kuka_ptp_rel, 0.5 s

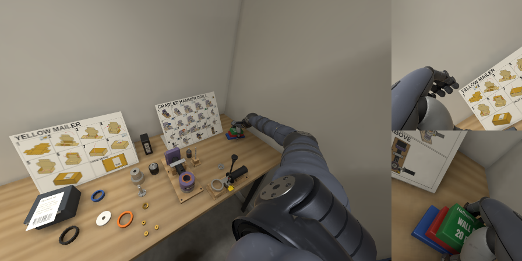R joints 27 73 -36 51 83 -37 0, 484 -734 876, 0 0 -100, 88 -48 0, 51, tips 16 13 124, 21 79 125, 4 79 125, -13 79 122, -27 75 109. L joints 92 49 -44 112 65 -92 41, 542 206 1347, 37 -8 -93, -91 19 -38, 73, tips 15 -3 125, 21 -91 126, 4 -90 126, -12 -91 122, -27 -89 109. Torso joints 749. Base. Head -40 38. Camera 117 -56 1474, 60 -51 -62, -64 -77 0

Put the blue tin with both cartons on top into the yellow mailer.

R: PTP_REL {A1 0.13, A2 4.02, A3 0.59, A4 4.79, A5 -0.48, A6 -2.77, A7 3.40}
R: GRIP(36.7)
L: PTP_REL {A1 -0.08, A2 0.25, A3 0.14, A4 0.15, A5 0.15, A6 0.05, A7 -0.03}
L: GRIP(73.0)
